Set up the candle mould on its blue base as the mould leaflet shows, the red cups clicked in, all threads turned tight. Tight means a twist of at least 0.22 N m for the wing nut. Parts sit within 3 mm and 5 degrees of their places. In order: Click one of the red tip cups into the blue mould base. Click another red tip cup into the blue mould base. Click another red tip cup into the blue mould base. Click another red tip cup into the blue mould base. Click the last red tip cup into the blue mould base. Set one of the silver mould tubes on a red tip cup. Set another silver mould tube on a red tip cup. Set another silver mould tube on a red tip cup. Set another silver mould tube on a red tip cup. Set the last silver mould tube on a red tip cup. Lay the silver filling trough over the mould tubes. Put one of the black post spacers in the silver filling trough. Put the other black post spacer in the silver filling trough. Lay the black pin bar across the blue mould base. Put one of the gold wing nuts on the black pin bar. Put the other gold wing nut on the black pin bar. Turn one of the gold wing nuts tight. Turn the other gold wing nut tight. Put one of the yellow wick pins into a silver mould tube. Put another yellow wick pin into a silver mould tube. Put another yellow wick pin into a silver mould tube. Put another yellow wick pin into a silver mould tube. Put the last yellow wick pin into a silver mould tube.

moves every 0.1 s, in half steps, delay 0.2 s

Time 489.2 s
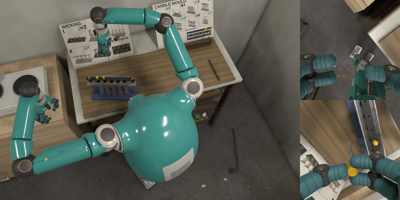C562 R444745458500600500470500405000t500490629i512508630m488506630e517702460 L377768377500600500547500588032t500525629i512476631m488476631e381726304

R495500431e496478480
R494500427e489484481
R494496443e491486483
R497502466e493496491
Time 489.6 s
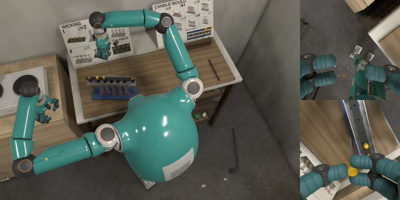C562 R444745449500600500470500405000t500490629i512508630m488506630e517700458 L377768377500600500547500588032t500525629i512476631m488476631e381726305

R497500482
R499498490
R500504496
hold
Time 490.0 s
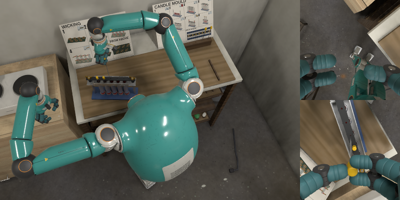C562 R443745442500600500470500405000t500490629i512508630m488506630e516698455 L377768377500600500547500588032t500525629i512476631m488476631e381726304

hold
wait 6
R504504500
R508506501
R506506502
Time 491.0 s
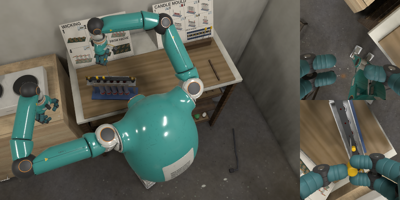C562 R443745442500600500470500405000t500490629i512508630m488506630e516698455 L377768377500600500547500588032t500525629i512476631m488476631e381726304

R502506502
R500506500
R500506500
R500506500
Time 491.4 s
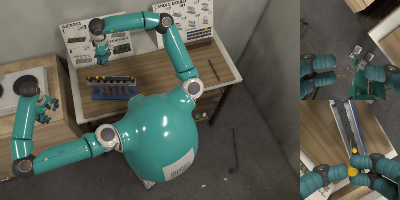C562 R444747442500600500470500405000t500490629i512508630m488506630e517699456 L377768377500600500547500588032t500525629i512476631m488476631e381726304

R500508500
R500508500
R500508500
hold
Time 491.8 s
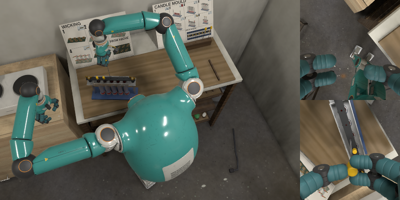C562 R444748442500600500470500405000t500490629i512508630m488506630e517699457 L377768377500600500547500588032t500525629i512476631m488476631e381726304

R500502500
hold
hold
R498520500
R496542502500500498500
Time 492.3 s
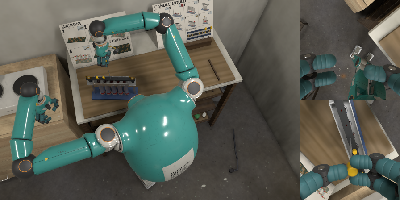C562 R444749442500600500470500405000t500490629i512508630m488506630e517699457 L377768377500600500547500588032t500525629i512476631m488476631e381726304

R494564502498500498500
R494576502498500498500
R496580502498500498500
R498574502498500498500
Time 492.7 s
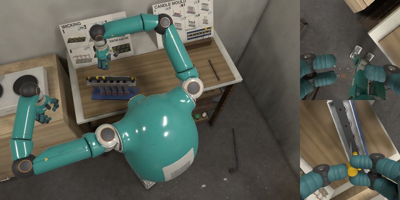C562 R443757442501600499470500405000t500490629i512508630m488506630e516702459 L377768377500600500547500588032t500525629i512476631m488476631e381726304

R498558500
R500542500
R500520500
R500506500
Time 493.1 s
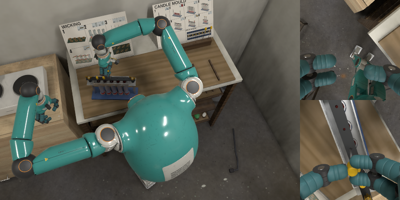C562 R443773442503600498470499405000t500490629i512508630m488506630e513709462 L377768377500600500547500588032t500525629i512476631m488476631e381726304

hold
hold
R502506500
R502512500
R502520500
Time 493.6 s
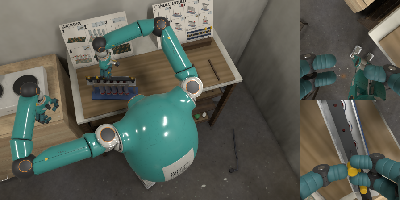C562 R443776442503600498470499405000t500490629i512508630m488506630e513710463 L377768377500600500547500588032t500525629i512476631m488476631e381726304

R500524500
R500526500
R500526500
R500528500
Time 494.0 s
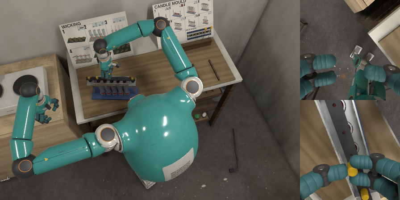C562 R443780442503600498470499405000t500490629i512508630m488506630e513711464 L377768377500600500547500588032t500525629i512476631m488476631e381726304

R500526500
R500520500
R500514500
hold
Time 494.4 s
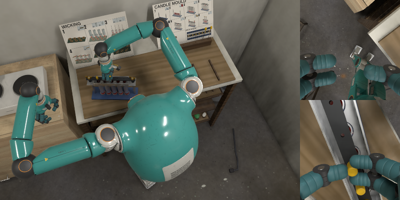C562 R443785442503600498470499405000t500490629i512508630m488506630e512714465 L377768377500600500547500588032t500525629i512476631m488476631e381726304

hold
Rt500504498
Rt500500499i500500499m500502500
Rt500492500i500509500m500510500
Rt500487501i500514501m500515501
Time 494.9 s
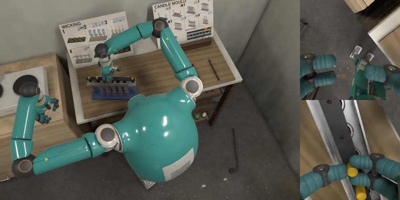C562 R443787442503600498470499405000t500490629i512508630m488506630e512714465 L377768377500600500547500588032t500525629i512476631m488476631e381726304

Rt500487501i500515501m500516501
Rt500492501
Ri500504500m500505500
hold
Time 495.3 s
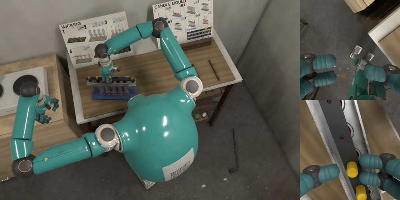C562 R443787442503600498470499405026t500477629i512521631m488520631e512715465 L377768377500600500547500588032t500525629i512476631m488476631e381726304

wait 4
R500498500
R500482500
R504464502
R523450514
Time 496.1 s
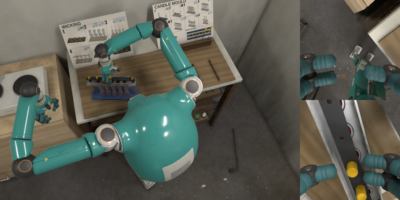C562 R443787442503600498470499405031t500475630i512523631m488523631e512715465 L377768377500600500547500588032t500525629i512476631m488476631e381726304

R546448528500498500500
R575466548500496500500
R600488562500494500500
R611498571500494500500
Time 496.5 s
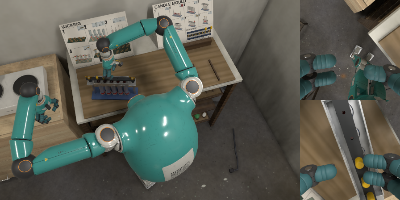C562 R448777445502600498470499404031t500475630i512523631m488523631e519710466 L377768377500600500547500588032t500525629i512476631m488476631e381726304

R613500573502494500500e621502519
R613500571502494498500
R613500569500494498500
R613502571500494500500
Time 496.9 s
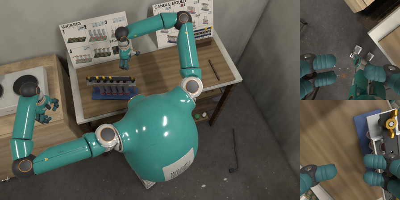C562 R471776460501600499475499403031t500475630i512523631m488523631e544711473 L377768377500600500547500588032t500525629i512476631m488476631e381726304

R613500573500494500500
R613500573500496498500
R611500571502496498500
R611500571502494500500
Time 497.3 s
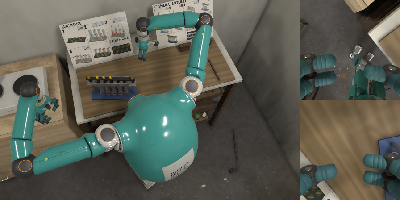C562 R496776475501600499479499402031t500475630i512523631m488523631e570715472 L377768377500600500547500588032t500525629i512476631m488476631e381726304

R613500571502494500500
R613500573502494498500
R613500573500494498500
R613500573500494500500
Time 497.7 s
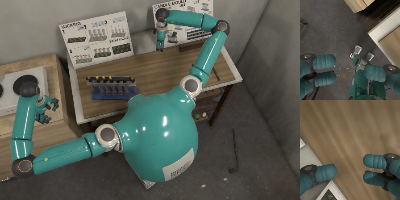C562 R520776491500600499483499401031t500475630i512523631m488523631e590721466 L377768377500600500547500588032t500525629i512476631m488476631e381726304

R611500571502494500500
R611498571
R613500571502496498500
R613500571502494498500
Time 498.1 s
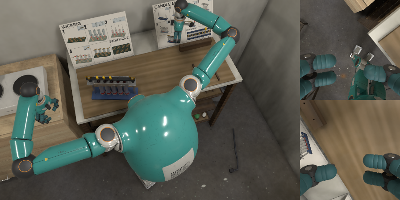C562 R545776507500600499487499401031t500475630i512523631m488523631e601726459 L377768377500600500547500588032t500525629i512476631m488476631e381726304

R613500571502494498500
R611500573502494498500e489500509
R607502570502494500500e481498519
R592508561502494500500e476500522
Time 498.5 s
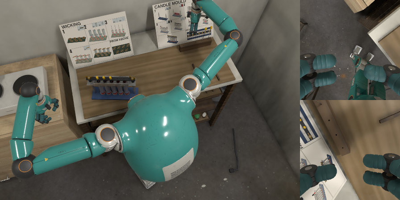C562 R570776522500600499491499400031t500475630i512523631m488523631e604727457 L377768377500600500547500588032t500525629i512476631m488476631e381726304

R573518548502496498500
R540528529
R513532513
R502520504
